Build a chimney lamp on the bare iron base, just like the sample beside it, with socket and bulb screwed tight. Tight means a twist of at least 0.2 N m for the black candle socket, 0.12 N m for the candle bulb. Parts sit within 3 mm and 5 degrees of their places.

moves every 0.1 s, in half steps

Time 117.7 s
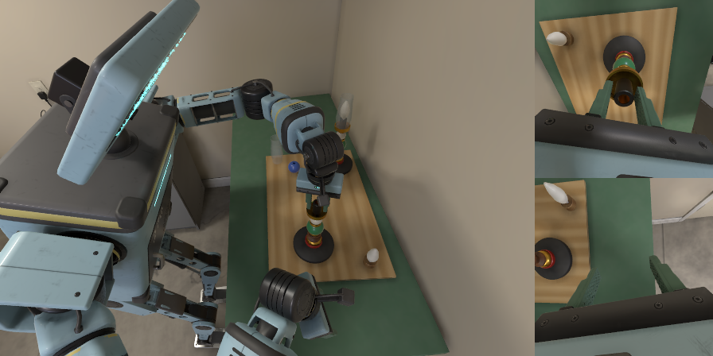C547 R519664291540591508519500402076e454627224 L522652357500600500402500521035e485602425

L500500500500392502500
L500500500500392500500
L500500500500392500500
L500500500500392500500
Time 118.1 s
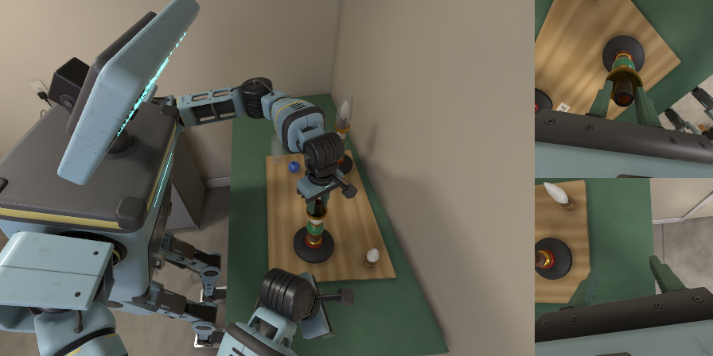C547 R519664291540591508519500402076e454627224 L522652357500600500418500443035e485601425

L500500500500392500500
L500500500500390500500
L500498500500390500500
L500500500500392500500
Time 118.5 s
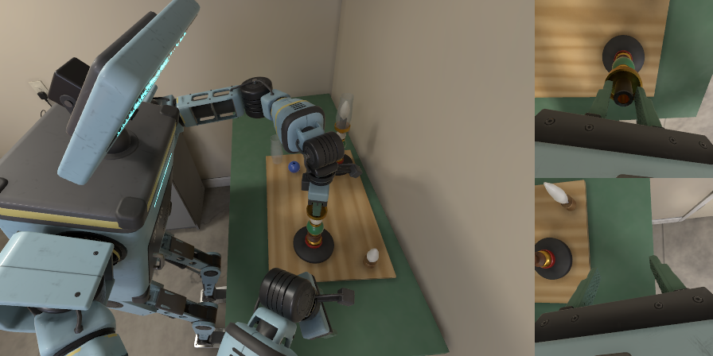C547 R519664291540591508519500402076e454627224 L522652357500600500477500403035e485600425

L500500500500392500500
L500500500500392500500e498490502
L500500500500392500500
L500500500500392500500
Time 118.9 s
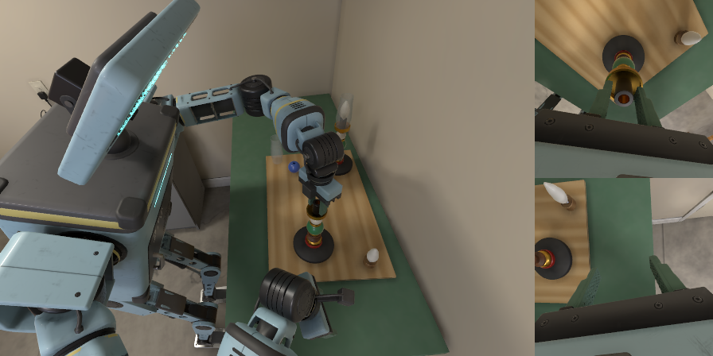C547 R519664291540591508519500402076e454627224 L522652357500600500564500423035e485599425

L500500500500392500500
L500500500500400500500
L500500500500438500500
L500500500498478500500
